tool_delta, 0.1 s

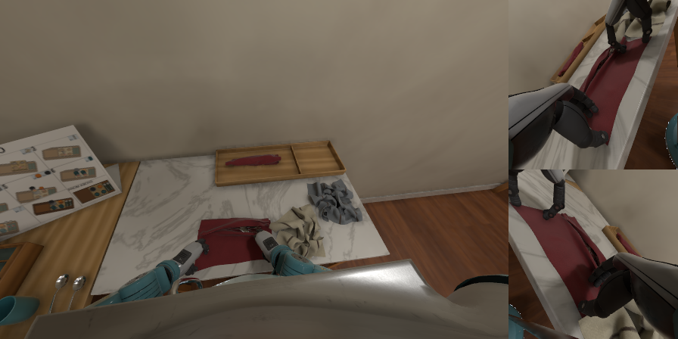R 32 637 140, -1 100 3, -45 -3 89, 40, tips 15 19 124, 21 74 125, 4 74 125. L -183 637 107, 1 100 3, -37 3 -93, 40, tips 15 -19 124, 21 -74 125, 4 -74 125. Base. Camera 1493, 0 79 61, 100 0 0

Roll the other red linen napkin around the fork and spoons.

R499500503500500500501t500500500i500500500m500500500 L499500503500500500501t500501500i500500500m500500500 B500500500
